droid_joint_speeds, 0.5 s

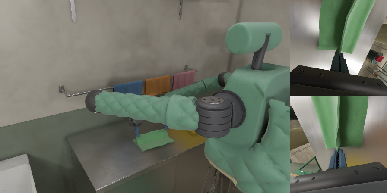R joints 74 40 -99 98 93 -80 -26, 703 -160 77, -35 5 -94, 93 -11 -35, 4. L joints 85 25 -114 87 103 -76 -39, 759 65 78, -35 5 -94, -93 12 35, 2. Torso joints 921. Base. Camera -270 881 948, 70 -59 -40, -64 -77 3

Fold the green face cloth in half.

[-0.05, -0.09, 0.00, -0.25, 0.09, -0.05, -0.16, 0.99, -0.09, -0.10, 0.02, -0.27, 0.08, -0.08, -0.16, 0.98, -0.002, 0.000, 0.000, 0.000]
